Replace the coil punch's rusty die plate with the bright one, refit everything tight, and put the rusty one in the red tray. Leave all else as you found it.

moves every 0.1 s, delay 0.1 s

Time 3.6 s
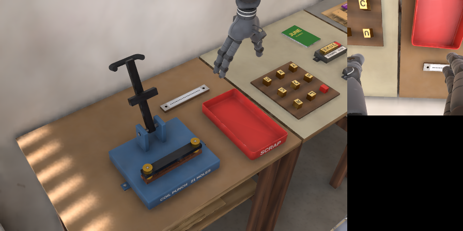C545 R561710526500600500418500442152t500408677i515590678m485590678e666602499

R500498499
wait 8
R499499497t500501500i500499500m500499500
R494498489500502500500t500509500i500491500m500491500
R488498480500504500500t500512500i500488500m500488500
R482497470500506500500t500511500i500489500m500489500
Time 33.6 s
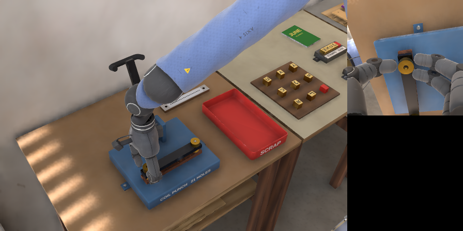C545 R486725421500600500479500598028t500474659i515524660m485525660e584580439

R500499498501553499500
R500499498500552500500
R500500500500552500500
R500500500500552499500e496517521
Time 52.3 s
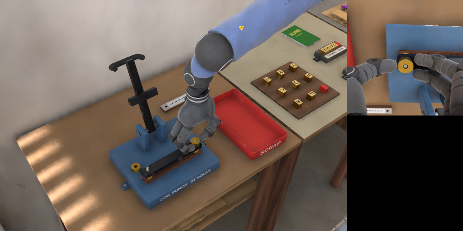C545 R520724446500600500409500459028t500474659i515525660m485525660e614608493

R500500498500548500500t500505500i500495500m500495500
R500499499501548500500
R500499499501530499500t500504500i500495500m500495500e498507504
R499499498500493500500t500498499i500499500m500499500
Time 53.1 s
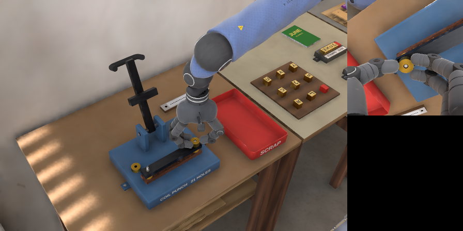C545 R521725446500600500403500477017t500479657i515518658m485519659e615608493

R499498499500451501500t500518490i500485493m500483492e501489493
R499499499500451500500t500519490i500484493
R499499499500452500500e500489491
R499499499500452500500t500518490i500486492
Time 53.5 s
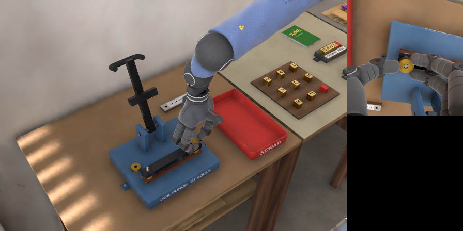C545 R520724446500600500442500418016t500479658i515518659m485519660e615603490

R499499498500452501500t500516491i500487493m500485492
R499499498500451501500t500515492i500488493m500486492e500489492
R499499498500450500500t500513493i500489494m500487493
R499499498501450500500t500512494m500488494e499488489
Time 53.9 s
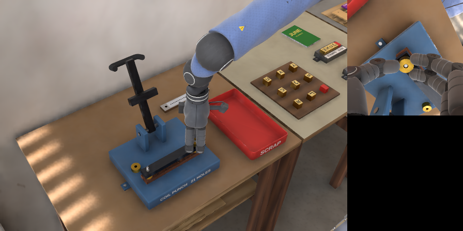C545 R520724446500600500511500401016t500479658i515518660m485519660e615598486

R499499498500450501500i500490495
R499499498500450501500m500489494e500488490
R499499498500449501500t500511495
R499499497500450500500i500491495e499488488
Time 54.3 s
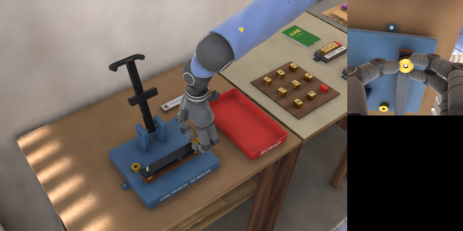C545 R520724446500600500576500435016t500479658i515518660m485519661e615592481

R500499498500450500500
R500499497500450501500m500490494e499489488
R500499497500450501500
R500499498500450501500e499488487
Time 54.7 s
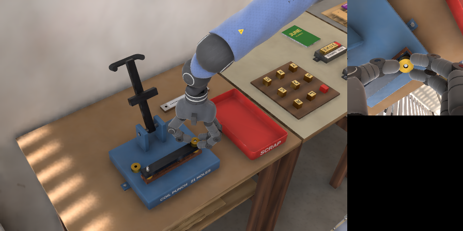C545 R520724446500600500600500503016t500479658i515518660m485518660e615587475

R500499498500449500500
R500499498500450500500
R500499498500450501500e499489487
R501499498500450501500
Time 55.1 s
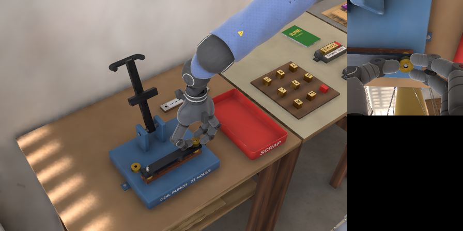C545 R520724446501600500571500570016t500480658i515518659m485519660e614581468

R501499498500450501500i500490495m500489494
R501499499500450500500e498490485
R501499499500450500500
R500499499500450500500t500507497i500493497m500492496e497490483
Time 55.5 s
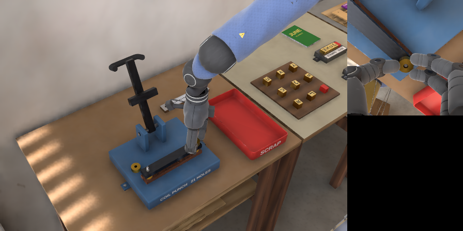C545 R520724446500600500504500600016t500479658i515518659m485519660e613576461

R500499499499450500500t500502499i500498499m500498499
R500499499499453501500t500499500i500501500m500501500e497491484
R500499499500483501500t500497500i500503500m500503500
R500499499501522500500t500497500i500504500m500504500
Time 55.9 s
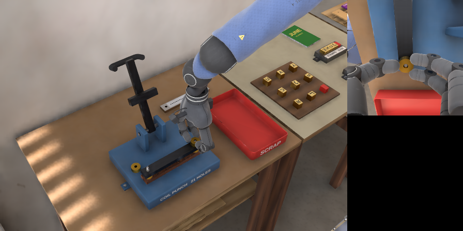C545 R520724446500600500441500581018t500478659i515518660m485519660e613572455

R499500499500545499500t500495500i500505500m500505500
R499499499500550499500t500497500i500504500
R500499499500551499500e501512519
R500499498501551500500i500502500
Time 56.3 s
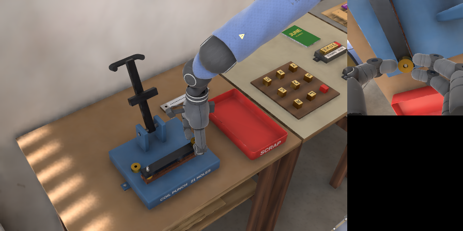C545 R520724446500600500500500600027t500474659i515523660m485524661e614577463

R499499498501550500500
R499499499500550499500e501514517
R499500499500550499500
R499500499500550499500e500513515
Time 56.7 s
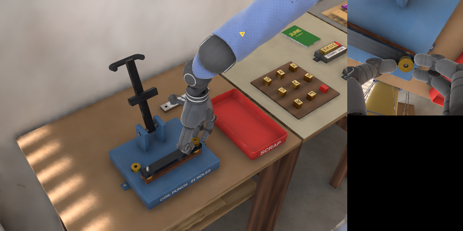C545 R520724446500600500568500573028t500474659i515524660m485525661e615582470

R500499499500550500500
R500498499501550500500
R500499499501550499500e499514514
R499500499500550499500
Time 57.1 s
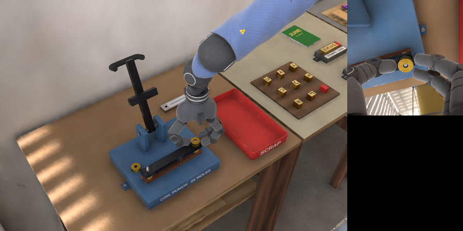C545 R520724446500600500600500507028t500474659i515524660m485525661e615588476

R499500499500550499500e499514514
R500499499500550499500
R500499499501550499500e499513512
R500500499501550499500
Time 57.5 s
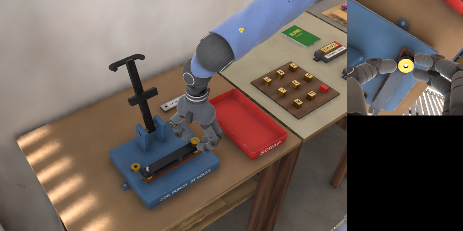C545 R520724446500600499578500437028t500474659i515524660m485525661e615594482

R500500498500550499500e499513512
R501499498500550500500
R501499499501550500500e500513511
R501499499501550499500
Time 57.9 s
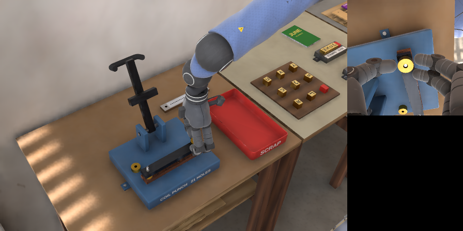C545 R520724446500600500524500403028t500474659i515524660m485525661e615598486

R500499498500549499500e498513509
R499499498500548499500
R500500499500548499500e499513510
R500500498500548500500
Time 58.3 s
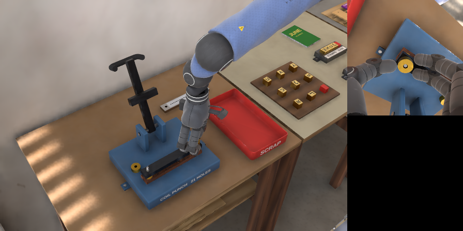C545 R520724446500600500445500416028t500474659i515524660m485525661e615604491

R501499498501548500500e499512509
R500499498500548499500
R500499499500548499500t500502500i500499500m500498499e499512507
R500500499500548500500t500506500i500495500m500494499
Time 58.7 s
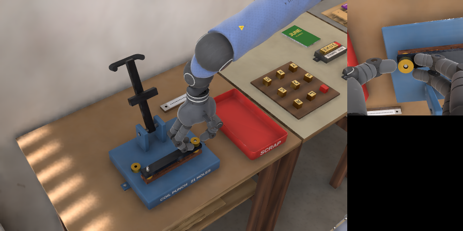C545 R521724446500600500406500465028t500474659i515524660m485525661e615608493

R500499498501548500500e499511507
R500499498500542499500m500495500
R499499498500524499500t500498500i500495500m500496500
Rt500503498i500497499m500497499
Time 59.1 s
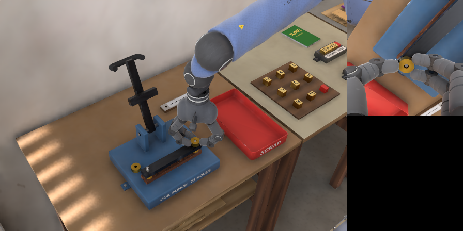C545 R521725446500600499407500536018t500479659i515520660m485519660e614613497

Rt500511493i500492495m500492495
Rt500519489i500487493m500487492
R500499498500494500500i500487493m500486492
R500498498500476500500t500518490i500485493m500484492e501494497
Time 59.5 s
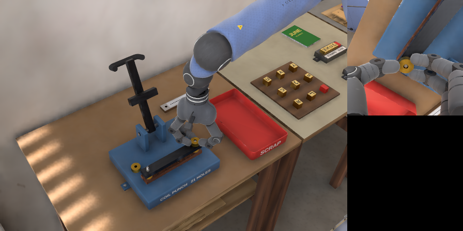C545 R521725446500600500407500537015t500480657i515518659m485518659e614613496

R499498499500460500500
R499498499500453500500t500517491m500485492e501489493
R499499499500451500500t500516491i500487493m500486492
R499499499500451500500t500514492m500487493e501490493
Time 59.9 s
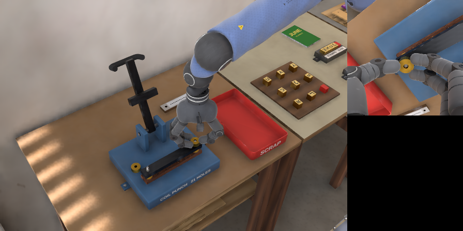C545 R521725446500600500402500481015t500480658i515518660m485518660e615608494

R499499498500452500500t500513493i500489494m500488494
R499499498500452500500t500512494i500489495m500489494e500489492
R499498498500451500500i500490495
R499498498500451500500
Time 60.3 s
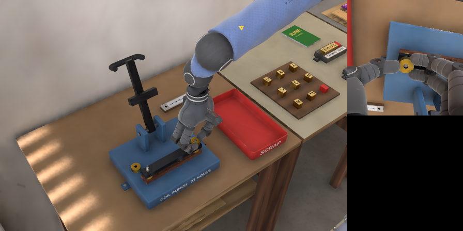C545 R520725446500600499439500421015t500480658i515518660m485517660e615604490

R500499498500452500500t500511495m500490495e500488491
R500499498501451501500
R500499498501450501500
R500498498500450500500i500491495e499488490
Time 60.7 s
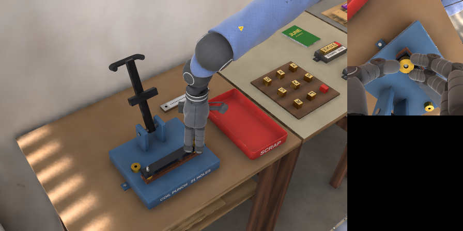C545 R520725446500600500508500400015t500480658i515518660m485517660e615599487

R500499498500450500500t500510495
R500499498501450501500e499487488
R500498498500450501500
R500499498500449501500e499488488
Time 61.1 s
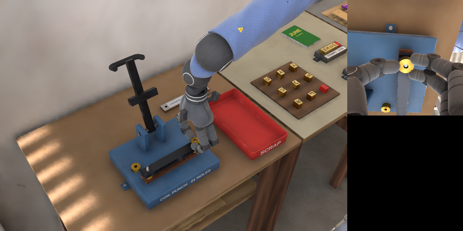C545 R520724446500600500573500432015t500480658i515518660m485517660e615593481

R500498498500449501500
R500498498501450501500
R500498498500450501500e499488487
R500498498500450501500
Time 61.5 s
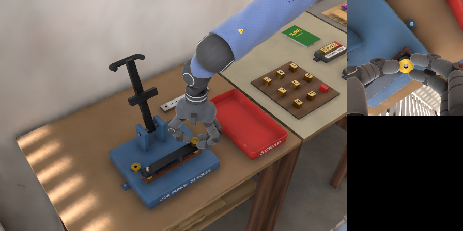C545 R520724446500600500600500500015t500480658i515518660m485517660e615587476

R500498498500450501500t500510496m500491495
R500498498500450501500e499489486
R500498498500450501500
R500498499500450501500t500509496
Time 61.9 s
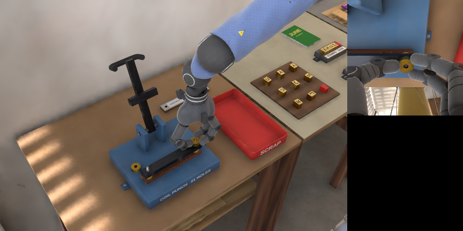C545 R520724446500600500574500568015t500480658i515518660m485517660e614582469

R500498499500450501500e498489485
R500498499500450501500
R500498499500450501500
R500498499500450500500t500507497i500494497m500493496e497490484
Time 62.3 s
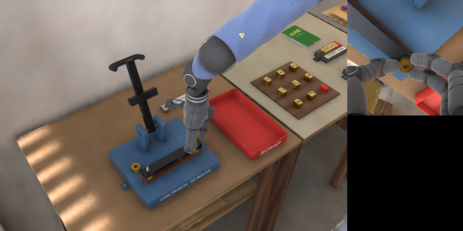C545 R520724446500600500508500600015t500480658i515518660m485518660e614577462

R500498499500450500500t500502499i500498499m500498499
R500498499500450500500t500499500i500501500m500501500e496490482
R500498499500476500500t500498500i500502500m500502500
R499499499500516500500t500497500i500504500m500504500
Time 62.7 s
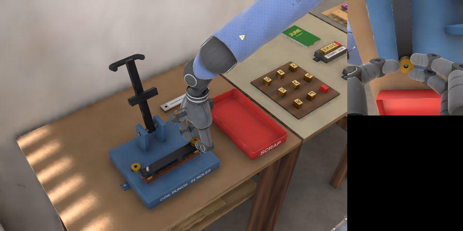C545 R521724446500600500441500581017t500478659i515519660m485518661e613573455

R499500499500542500500t500496500i500505500m500505500e502511518
R500500499500549500500t500495500m500506500
R499499499500550500500t500496500i500503500m500504500e502512519
R499499498500550499500t500498500
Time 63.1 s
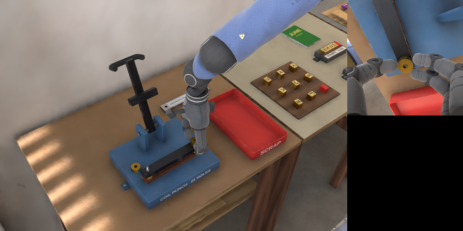C545 R520724446500600500496500600027t500474659i515523660m485524661e614577463

R499499498500550499500t500501500
R500499499500550499500t500501500e501513517
R500499499500551500500
R499499499501550500500
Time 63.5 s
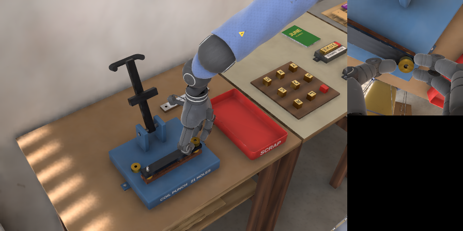C545 R520724446500600499565500576028t500474659i515524660m485525661e615582470

R499500499501550499500e499514514
R500500499500550499500
R500500499500550499500e500513514
R500499499500550499500
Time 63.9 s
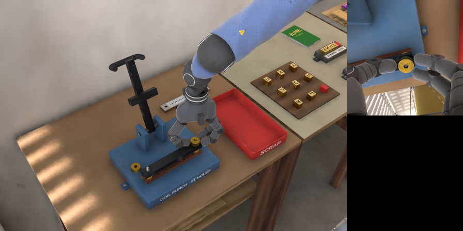C545 R520725446500600500599500511028t500474659i515524660m485525661e615588476

R500499499501550499500
R500499499501550499500e499514513
R500499499500550500500
R500499498500550500500e500513512
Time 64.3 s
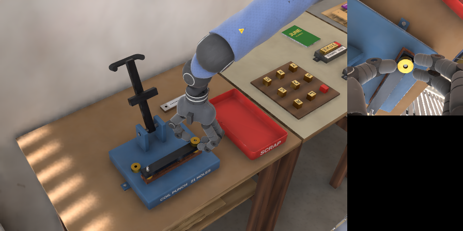C545 R520724446500600500580500441028t500474659i515524660m485525661e616594482

R500500499500550499500
R500499499500550499500e498513510
R500500499500550499500
R501499499501550499500
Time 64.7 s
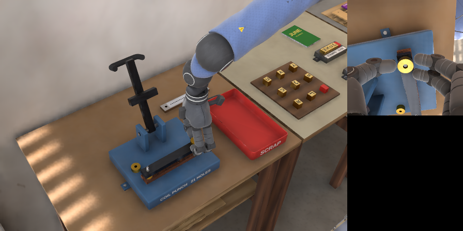C545 R520724446500600500518500402028t500474659i515524660m485525661e616599487

R500500499501549499500e498513510
R500499498500548500500
R500499498500548499500e499512509
R500499498500548499500
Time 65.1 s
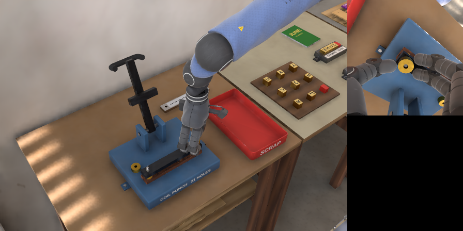C545 R520724446500600500448500414028t500474659i515524660m485525661e615604491

R500499498501548499500e498512508
R500499498500548500500e499511507
R500499499500548500500
R500500498500548499500t500505500i500495500m500494499
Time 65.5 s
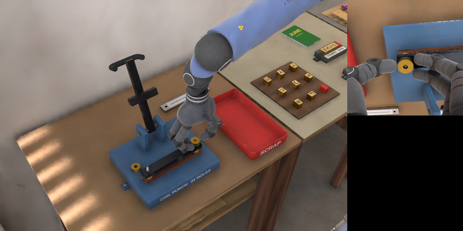C545 R520724446500600500405500470028t500474659i515524660m485525661e615609494

R500500498500548499500e497512507
R499499498501541499500i500495500
R500498498501508500500t500499500i500495500m500495500
R500499498500472501500t500503498i500497499m500497499e503496498
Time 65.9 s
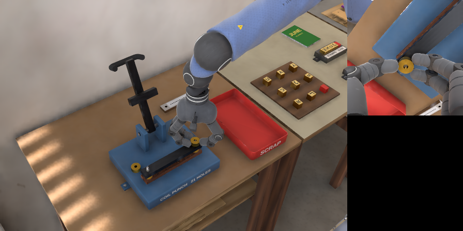C545 R521725446500600500404500528020t500477659i515520660m485520660e614612496

R500499499500455501500t500510494i500492496m500492496
R500499499500452500500t500518489i500487492m500487492e501491494
R499498499500452500500t500517490i500486492m500486492
R500498499500451500500t500518490i500485492m500484492e501489493
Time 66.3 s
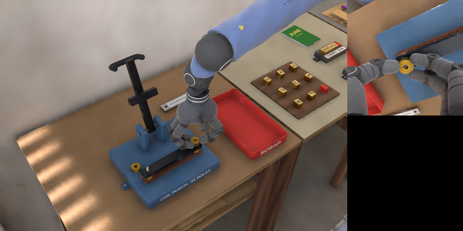C545 R521725446500600500406500467016t500479657i515517659m485518659e615608493

R499498499500451500500t500518491
R499498499500452500500t500517491e500488491
R499498498500452500500t500516492i500486493m500485493
R499498498501452500500t500515492i500487493m500486493
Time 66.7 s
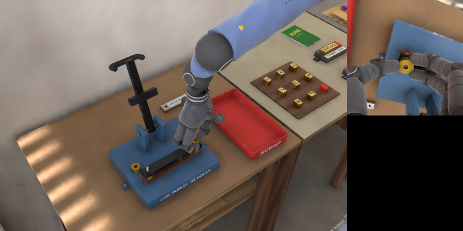C545 R520725446500600499451499413015t500480658i515517660m485518660e615603490

R499498498501451500500t500513494i500488494m500487494e499488490
R499499498500450501500t500512494i500489494m500488494
R499499498500450501500t500511494i500490494m500489494e500487489
R499498498501450500500t500511495i500491495m500490495
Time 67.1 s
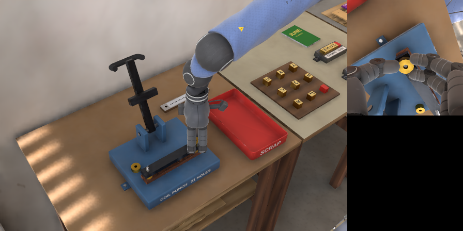C545 R520725446500600499522499402015t500479658i515517660m485517660e616598486

R499498498501450500500t500510496m500491495
R499498498500450501500i500492496e500488490
R500498498500450501500t500509496
R500498498501450501500
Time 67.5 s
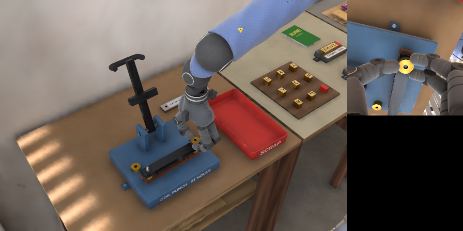C545 R520725446500600499582499443015t500479658i515517660m485517660e615592481

R500498498501450501500e500488487
R500498498500450501500m500492495
R500498498500450501500e500488487
R500498498500449501500i500492496
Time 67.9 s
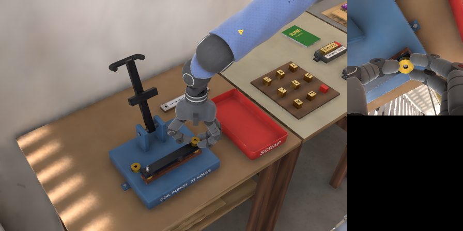C545 R520724446501600500599499514016t500479658i515517660m485518660e615586475

R500498498500449501500e499488487
R500498498500450501500
R500498498500450501500e499489487
R500498498499450501500
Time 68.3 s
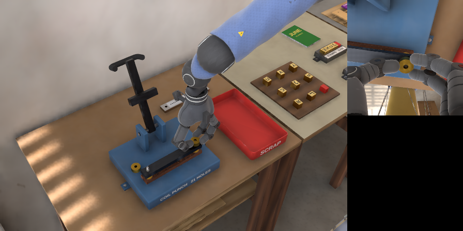C545 R520724446500600500562500578016t500479658i515517660m485518660e614581468

R500498498499450500500e499490486
R501498499500450500500
R500498499500450501500t500507496i500493496
R500498499499450501500t500503498i500497498m500497498e498490485
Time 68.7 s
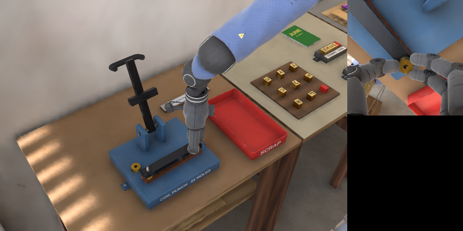C545 R520724446500600500493500600016t500479658i515518660m485518660e614576461

R500498499499450500500t500499500i500501500m500501500
R500498499500460500500t500498500i500502500m500502500
R500498499500479500500t500497500i500504500m500504500
Rt500496500i500505500m500505500
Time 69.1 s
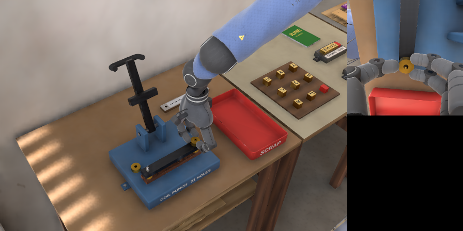C545 R520724446500600500435500576019t500477659i515519660m485519660e613572455

Rt500496500i500505500m500506500
Rt500498500m500504500
Rm500502500
hold
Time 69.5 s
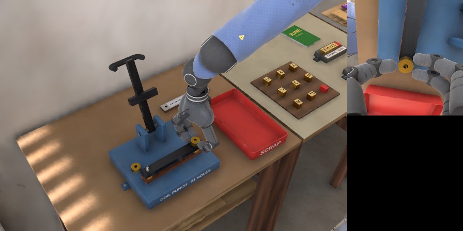C545 R520724446500600500434501575028t500474658i515524660m485525660e613572455

R500500499
hold
hold
R499499498
hold
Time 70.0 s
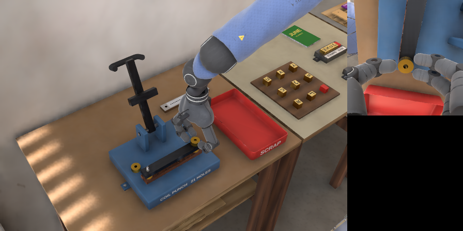C545 R520724446501600500434501575028t500474658i515524660m485525660e612572455

R500499499500502500500
R500499499500518500500
R500499499500538500500e502509514
R499499499501548500500
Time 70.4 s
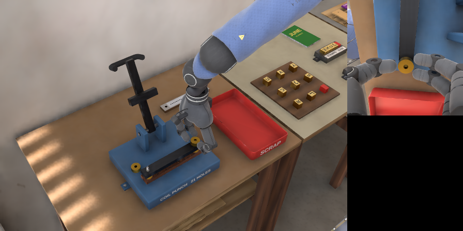C545 R520724446500600499457501590028t500474658i515524660m485525660e613574458

R499499498501550500500
R499499498500550499500
R500500499500550499500e500513518
R499499499500550499500
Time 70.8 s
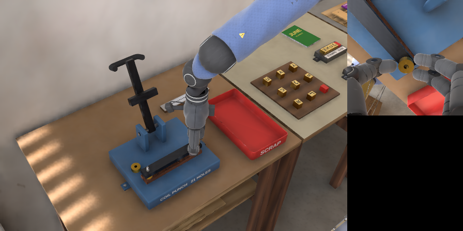C545 R520725446500600500529500596028t500474658i515524660m485525660e614579466

R499499498501550500500e501513516
R500499499501550500500
R500499499500550499500e500513515
R499499500500550499500
